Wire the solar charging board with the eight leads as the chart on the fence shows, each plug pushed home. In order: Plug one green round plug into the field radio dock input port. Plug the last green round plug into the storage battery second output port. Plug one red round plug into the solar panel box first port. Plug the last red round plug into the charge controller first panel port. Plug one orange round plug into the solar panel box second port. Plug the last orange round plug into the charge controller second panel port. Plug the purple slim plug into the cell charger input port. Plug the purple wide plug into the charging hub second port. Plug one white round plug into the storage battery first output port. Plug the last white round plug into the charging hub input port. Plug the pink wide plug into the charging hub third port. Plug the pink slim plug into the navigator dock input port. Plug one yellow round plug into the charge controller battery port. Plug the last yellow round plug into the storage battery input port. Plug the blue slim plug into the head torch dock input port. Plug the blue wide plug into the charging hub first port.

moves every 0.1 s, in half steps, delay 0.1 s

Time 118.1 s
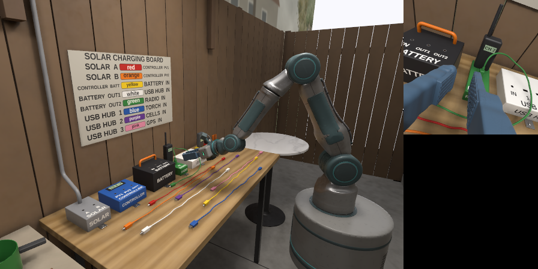C515 R481596508420540544548500588022e591497469

R497500462487476473500
R495500461489476472500
R490500462489474472500
R488498461489474472500
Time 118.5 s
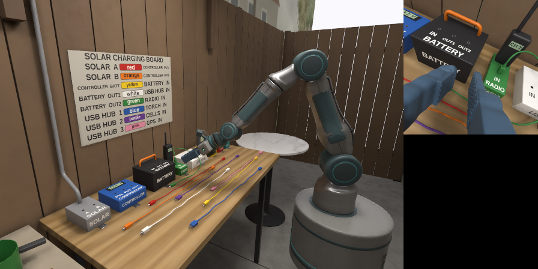C515 R479597500424559526532500595022e597494469

R492500471494478471500
R491500472496478472500
R489500472495478474500
R486498471495476474500
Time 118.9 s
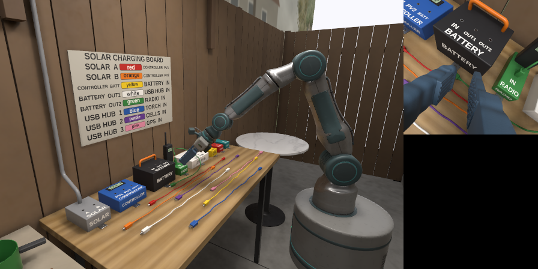C515 R477598494434574511517500599022e596494470

R485498475498478472500
R484498477498478470500
R483500478499478468500
R483500480501476469500
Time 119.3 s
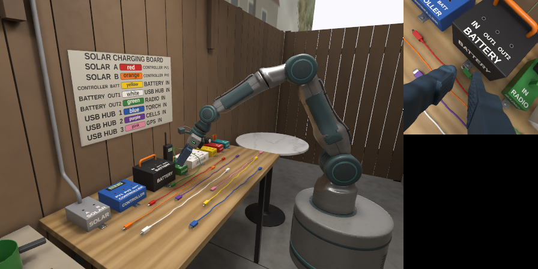C515 R473598489449586501501500600022e589497471

R482500482503476470500
R482498484503478470500
R481498488503478470500
R480498490505480470500
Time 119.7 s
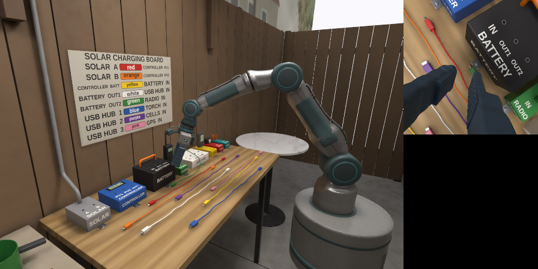C515 R468598486470595495484500599022e578504472

R481498492507480469500
R485498496507482469500
R489498501508472471500
R498498501506438485500
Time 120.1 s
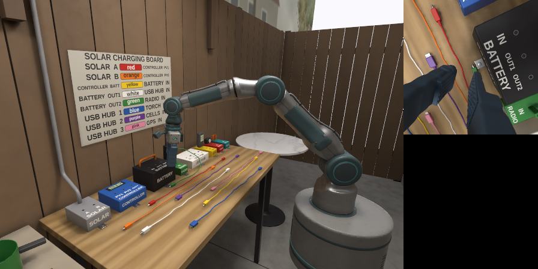C515 R464599484493600496470501595022e564516472

R502498501505404497500
R504496499501388502500
R502496499501384502500
R502498501501384502500
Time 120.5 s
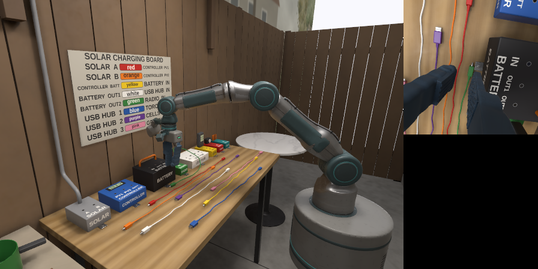C515 R464599485498600498418500557022e559521472

R502496501501384504500
R504496501501386504500
R504496501501386504500
R502498499501384502500
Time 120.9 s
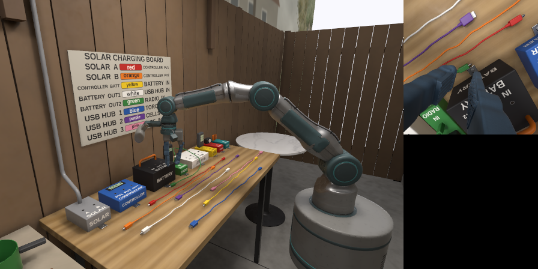C515 R464599485498600498402498478022e559521472

R502498499501384502500
R502498499501384502500
R504496501501386502500
R504496501501386502500
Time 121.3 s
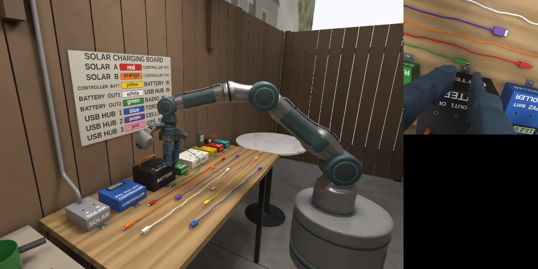C515 R464599485498600498450497414022e559521472

R502496501501384502500
R502496501501384502500
R502498501501386502500
R504498499501386502500
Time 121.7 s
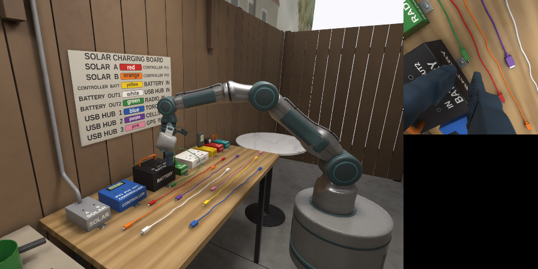C515 R463599485498600498529499404022e559521472

R504498499501398502500
R504496501501438502500
hold
hold
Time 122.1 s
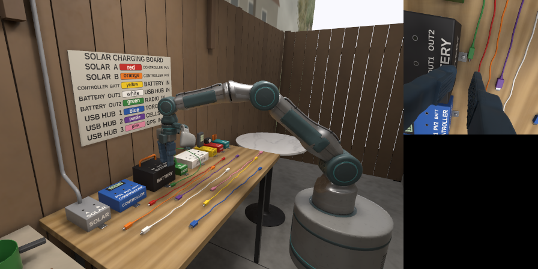C515 R464599485497600498577501436022e559521472

hold
R508500494501516502500
R512502489500530506500
R517504486500536508500
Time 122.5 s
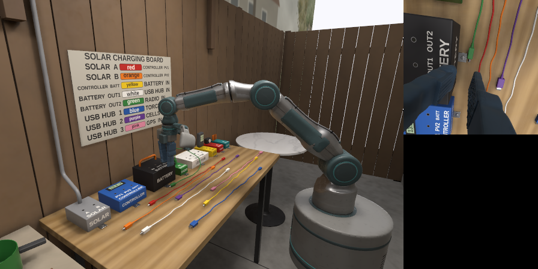C515 R464599484496600499572502430022e559520472

R518506489500536508500
R519510491498536506500
R517508492498536506500
R516510494496536505500
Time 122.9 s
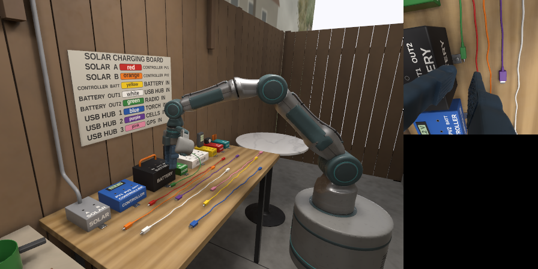C515 R467601482492600500554504416022e565514470

R514508496496536505500
R513510500497538503500
R512510501498538501500
R512512503496536501500
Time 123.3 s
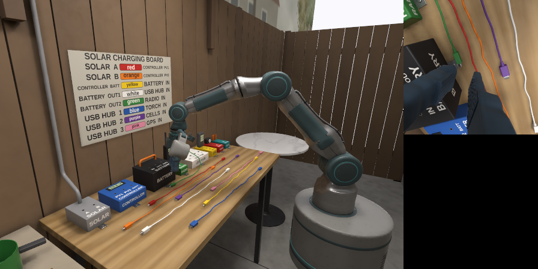C515 R469604481488599500527503404022e568512469

R509510505496536499500
R506510508497536497500
R504510507497536497500
R505510512497536497500
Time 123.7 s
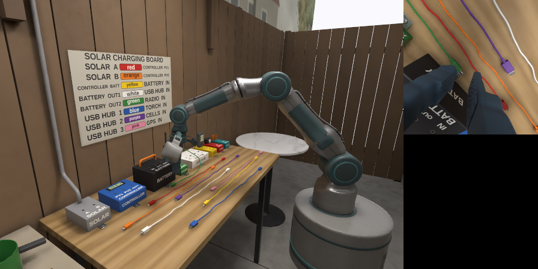C515 R471606482489599500504501400022e567512470

R504510514497536495500
R502510515497536495500
R498510514497536495500
R497506516498536493500
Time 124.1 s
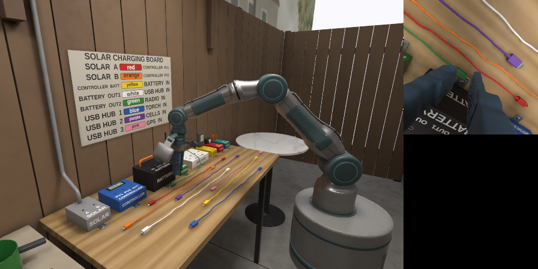C515 R471609484493600500478499402022e565514471

R497506516498536493500
R497506516498536493500
R498508514500534494500
R494530513499522496500
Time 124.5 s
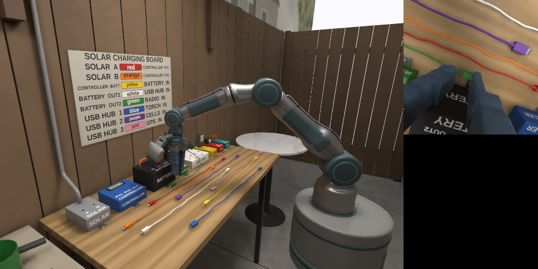C515 R470611488498600500451499413022e562518473

R489550509
R492554506
R497538503
R502522501
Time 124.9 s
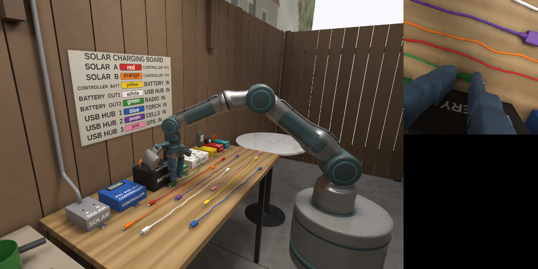C515 R468621490500600499445500416022e557524475

R504512499
R515506492
R525502486
R532502482
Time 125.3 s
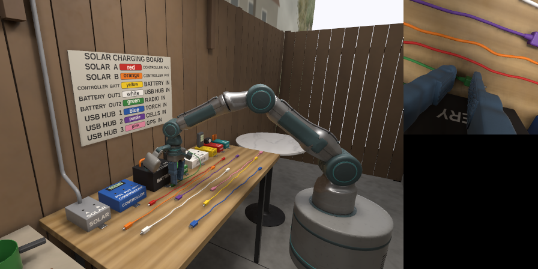C515 R469623489499600500445499416022e557524474

R533502480
R535502481
R535502481
R535502481
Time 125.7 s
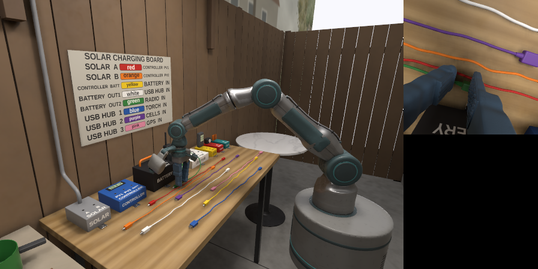C515 R475623485499600500445499416022e561519472

R532502482
R522492490
R509474496
R502460499
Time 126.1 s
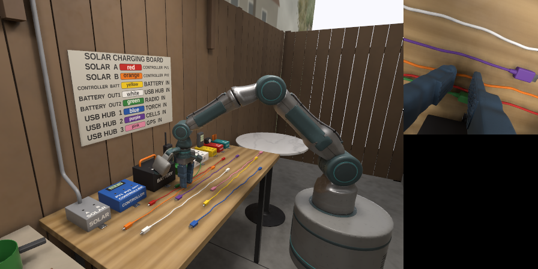C515 R479623482499600500446499416022e564515471

R500452500500498500500
R498434501499488502500
R491424502499474504500
R487434502497466503500
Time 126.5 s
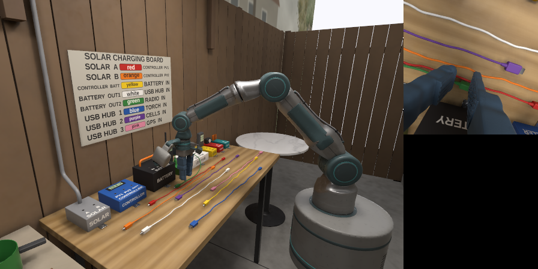C515 R479614482499600500448499414022e567512470

R484456504498462499500
R484472504497462497500
R483476501497460497500
R485478502494462498500
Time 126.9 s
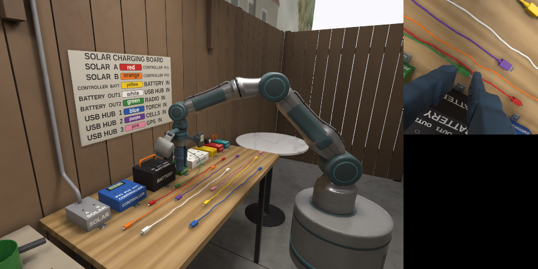C515 R475604483499600497475497403022e567513471

R485482502494462498500
R486484504495462496500
R487488502495460496500
R487488502494462498500
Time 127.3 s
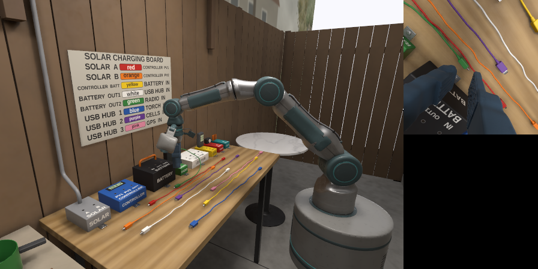C515 R471601484503600494503494400022e563517472

R489492501494462498500
R489492501494462498500
R489496501493462496500
R491498504492462498500
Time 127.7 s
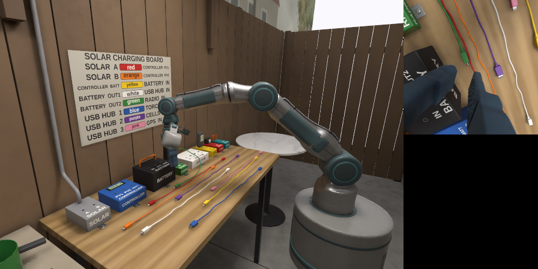C515 R468599484506599491530489405022e558522474

R493502502492462498500
R494500500490462497500
R494502500490462497500
R496506501490462497500
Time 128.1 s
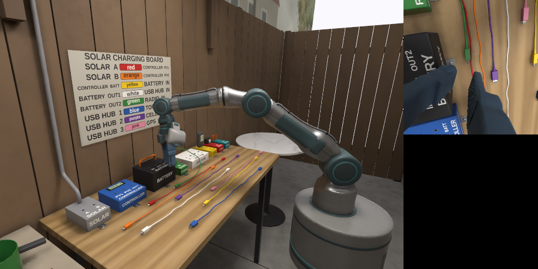C515 R466600484511599487554483418022e553528475

R500506500490464497500
R500504500490464499500
R502506501490466499500
R504502501492478498500
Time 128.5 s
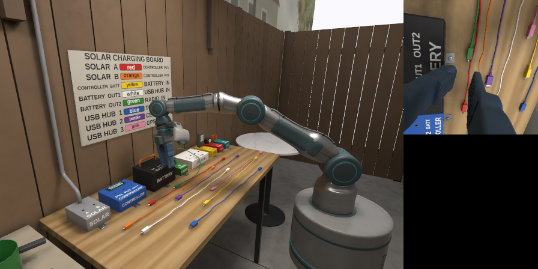C515 R465602484516597484574477436022e549535477

R504500499
hold
hold
hold
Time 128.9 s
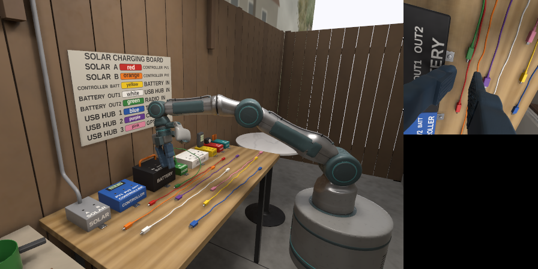C515 R465602484518597483577475442022e547538478

hold
R512518503507500510516
R523540507515502521500
R532548505517502526500
R535562510518504524500
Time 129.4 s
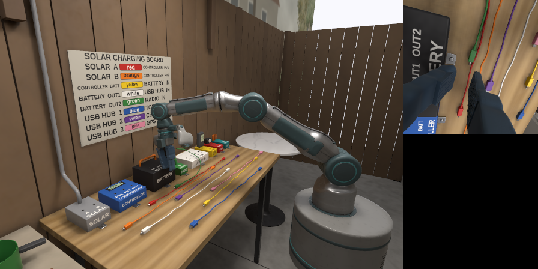C515 R466605484511599487579484441026e553529476

R530580519517504520500
R538592521513506514500
R539602524504508501500
R538612528
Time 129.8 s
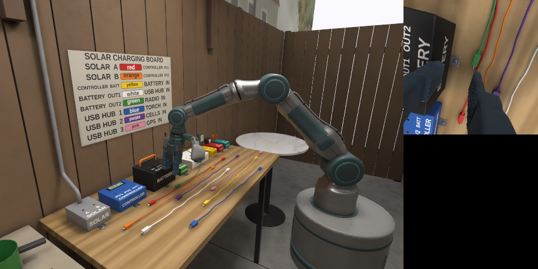C515 R469609483486599505581514442041e566513470

R536616527
R496502505497500497500 B500500500
R496498505494502492500
R493494502488506490505
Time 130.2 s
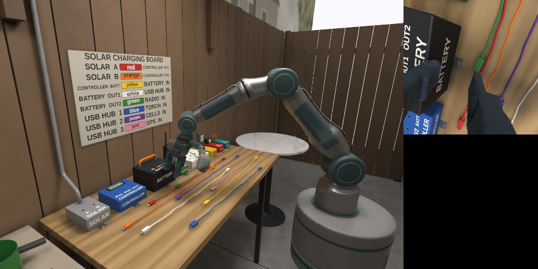C515 R470611484475596513581528448038e571509467

hold
hold
R504502499
R504500499
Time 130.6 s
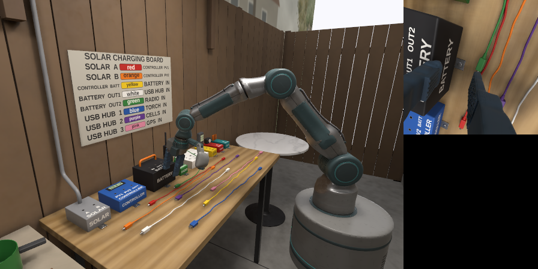C515 R469610484478597510580524446042e570509468

R505500497
R505498497
R505498497499502498479
R502496499
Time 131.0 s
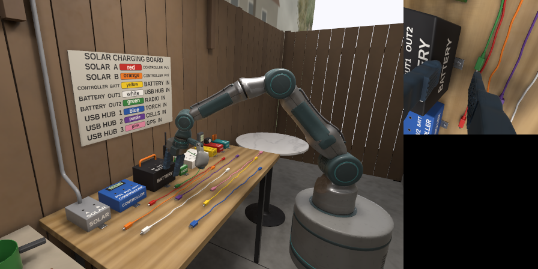C515 R469610484479597510580523445043e570509468

R502494499498500499500
R502492499
R504488499
R502478499
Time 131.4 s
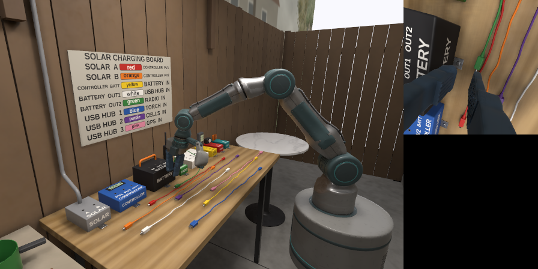C515 R469610484480598509580521444022e570510468

R502468499
R502458501
R505456497499502498500
R507458490496504493500
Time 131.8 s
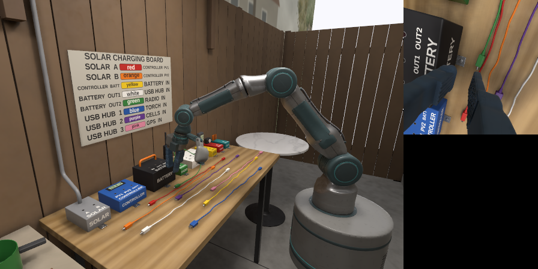C515 R469604484480598509580522444022e572508468

R509470484491508487500
R512486481487510482500
R511500482487508482500
R507502490493504488500
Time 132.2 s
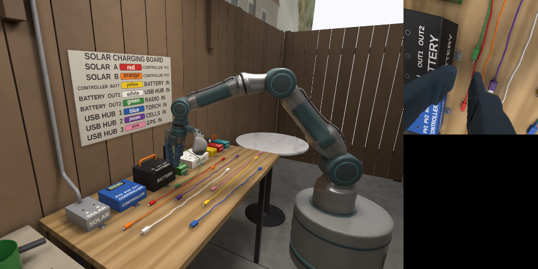C515 R470598481488599504579512440022e570510468

R505498497
hold
hold
R501500502499516502500
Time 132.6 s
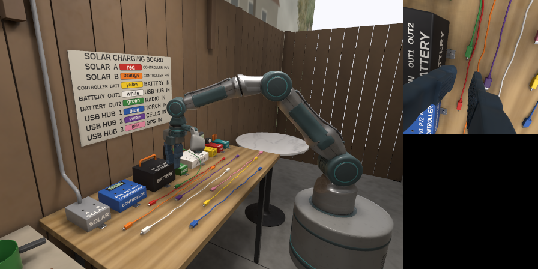C515 R471599479494600501578505438022e568512468

R501502504498530501500
R500506506498538499500
R500508508498538499500
R501508511498538499500
